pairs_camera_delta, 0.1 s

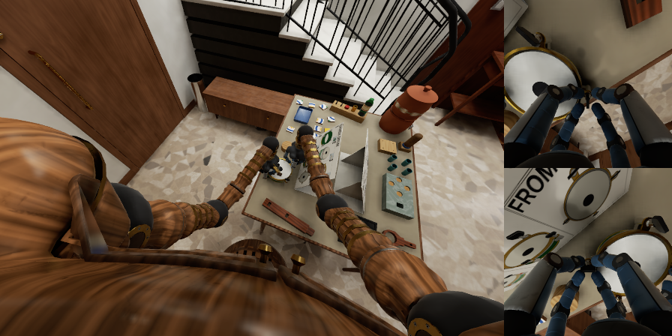R 274 -38 1111, 0 50 87, -97 -23 13, 25, tips 0 -21 179, 22 0 179, 0 23 179, -22 0 179. L 94 26 1073, 0 50 86, -25 84 -49, 27, tips 0 23 179, 23 0 179, 0 -24 179, -23 0 179. Base. Camera 1018, 0 -50 -86

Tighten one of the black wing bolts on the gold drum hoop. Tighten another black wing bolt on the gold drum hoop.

R: position x=+0 y=+0 z=+0 rotation rx=+0.1 ry=+0.5 rz=+0.8 grip=-10 thumb thumb_x=+0 thumb_y=+6 thumb_z=+0 index index_x=-6 index_y=+0 index_z=+0 middle middle_x=+0 middle_y=-5 middle_z=+0 ring ring_x=+6 ring_y=+0 ring_z=+0 | L: position x=+0 y=-1 z=+0 rotation rx=+0.4 ry=+0.5 rz=+0.9 grip=-9 thumb thumb_x=+0 thumb_y=-5 thumb_z=+0 index index_x=-6 index_y=+0 index_z=+0 middle middle_x=+0 middle_y=+5 middle_z=+0 ring ring_x=+5 ring_y=+0 ring_z=+0
